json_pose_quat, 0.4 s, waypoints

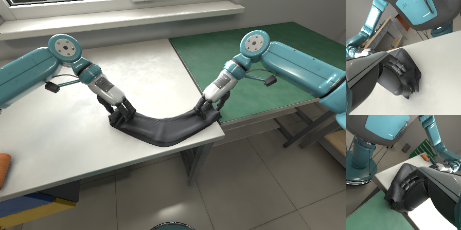R 521 -121 817, -4 7 -100, -50 86 8, 49, tips 15 6 124, 21 70 125, 4 71 125. L 507 171 817, -3 -7 -100, 41 91 -8, 46, tips 15 -11 124, 21 -73 126, 4 -71 126. Base. Head 0 52. Camera 216 0 1194, 62 0 -79, 0 -100 0
{"right": {"position": [0.521, -0.121, 0.817], "rotation": [0.011, 0.257, -0.965, -0.040], "gripper": 0.049, "thumb": [0.015, 0.006, 0.124], "index": [0.021, 0.070, 0.125], "middle": [0.004, 0.071, 0.125]}, "left": {"position": [0.507, 0.171, 0.817], "rotation": [0.008, -0.213, -0.976, 0.040], "gripper": 0.046, "thumb": [0.015, -0.011, 0.124], "index": [0.021, -0.073, 0.126], "middle": [0.004, -0.071, 0.126]}, "base": [0.000, 0.000, 0.000], "head": [0.002, 0.907]}

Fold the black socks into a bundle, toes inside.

{"right": {"position": [0.517, -0.114, 0.814], "rotation": [0.012, 0.257, -0.965, -0.044], "gripper": 0.033, "thumb": [0.016, 0.015, 0.124], "index": [0.021, 0.062, 0.125], "middle": [0.004, 0.062, 0.126]}, "left": {"position": [0.505, 0.165, 0.815], "rotation": [0.010, -0.212, -0.976, 0.042], "gripper": 0.028, "thumb": [0.015, -0.020, 0.124], "index": [0.021, -0.063, 0.126], "middle": [0.004, -0.061, 0.126]}}
